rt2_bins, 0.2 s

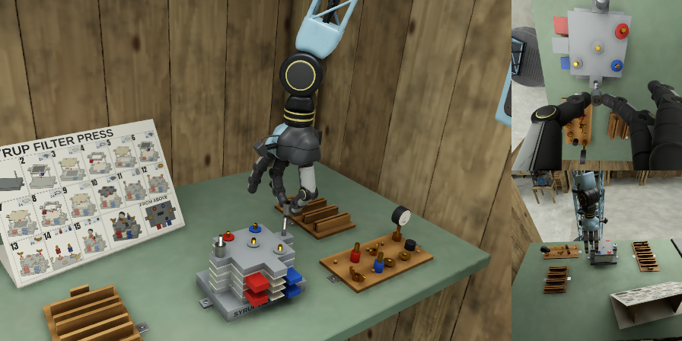R 595 316 1046, 1 1 -100, 91 41 2, 15, tips 0 -21 175, 30 95 176, 0 17 178, -30 95 176. Base. Camera -208 553 1481, 90 -18 -40, -17 -98 6

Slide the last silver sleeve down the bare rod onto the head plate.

0 127 130 124 129 127 128 255 128 128 128 128 128 128 128 128 128 128 128 128 128 128 128
